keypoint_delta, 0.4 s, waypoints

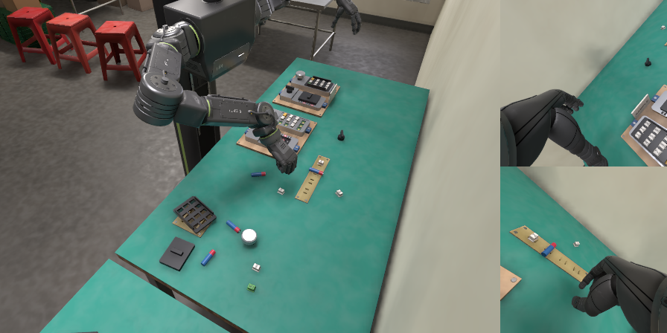R 112 699 666, 0 100 1, 82 1 -57, 7, tips 13 25 104, 13 54 105, 5 37 62, -9 34 56, -18 33 50. L 383 499 1267, 0 100 0, -79 0 62, 81, tips 13 10 103, 18 -89 104, 3 -90 105, -11 -90 102, -24 -88 86. Base. Camera 763, 0 72 70, 100 0 0

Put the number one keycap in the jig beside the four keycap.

R488530459504500495496500501t500500500i500500500m500500500r500500500l501500499 L500500500501500500501500500 B500500500
